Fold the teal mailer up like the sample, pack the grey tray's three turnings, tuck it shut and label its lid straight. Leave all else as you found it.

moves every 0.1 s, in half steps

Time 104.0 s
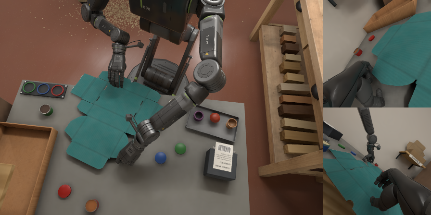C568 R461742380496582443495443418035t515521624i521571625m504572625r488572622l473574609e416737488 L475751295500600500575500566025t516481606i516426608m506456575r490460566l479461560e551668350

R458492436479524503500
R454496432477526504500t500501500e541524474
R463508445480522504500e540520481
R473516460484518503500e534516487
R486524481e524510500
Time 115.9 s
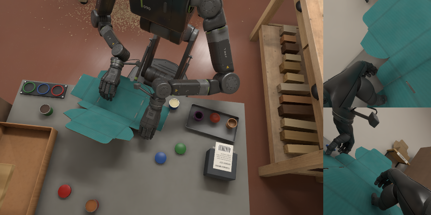C568 R451746365482572432482430431026t516530620i521571625m504571625r488572622l473574609e427743483 L493746327495599487538514591068t515494625i521411626m504410626r487410621l473408608e581716370

L485486534
L501482544
L513484552
L516490558e519500507
L510498560i501505500
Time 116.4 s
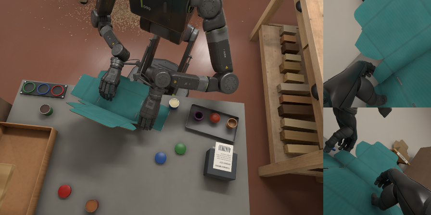C568 R451746365482572432482430431026t516530620i521571625m504571625r488572622l473574609e426743483 L493742337494599486538515591071t515495625i520407625m504410626r487410621l473408608e582717371

L495500555
L478498548i501505500
L459494536
L446494523
L441498506
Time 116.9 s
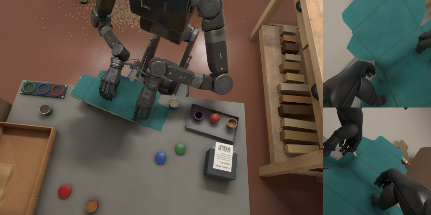C568 R451746365482572432482430431026t516530620i521571625m504571625r488572622l473574609e427743483 L487741348494599487538514591068t515495625i521412625m504410626r487410621l473408608e575720372

L441504496
L445512489
L453516485i501499501
L470512489
L485500495i501498500
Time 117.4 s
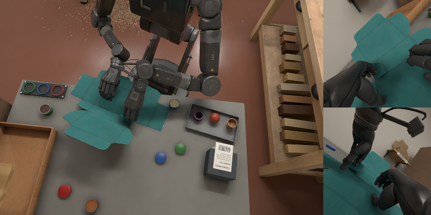C568 R451746365482572432482430431026t516530620i521571625m504571625r488572622l473574609e427743483 L475744346495599487538514591068t515495625i521413626m504410626r487410621l473408608e563722371

R501518504 L498478504e496490490
R500514506 L506456513m500503500r500503500l500506501e497484487
R498502510t500477503 L509442519500504500500t500494500i500505500m500508500r500509500l500511501e498482486
R499486517 L506442522498510501500t500490500i499511500m500512500r500512500l500514501e499484487
R504470526504500499500 L495458518497526505500i499512500m500512500r500512500l500511500e516484488
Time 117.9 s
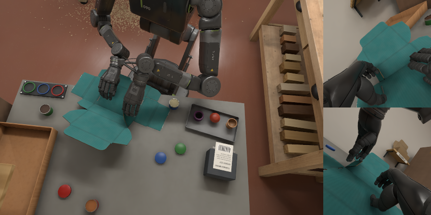C568 R451745366482572433482430431034t517522622i521571625m504571625r488572622l473574609e426743484 L476734349494599487541515590058t515490625i521417626m504418626r487418621l473419609e562719369

R512464535507498499500t499486501 L485476513495542507500t500491500i500511500m500505500r500505500l500504500
R529470552516492497500t499494500 L477490507494556508500t500492500i500505500m500506500r500505500l500502500
R544482568523488496500t499509501 L473496505492564512500t500497499i500503499m500503499
R553494579530488495500t499512502e489494515 L471502507492568512500t501483496i500511498m500508498
R557502580530488495500t499511501 L474504507492570512500t500498500i500502500m500501500
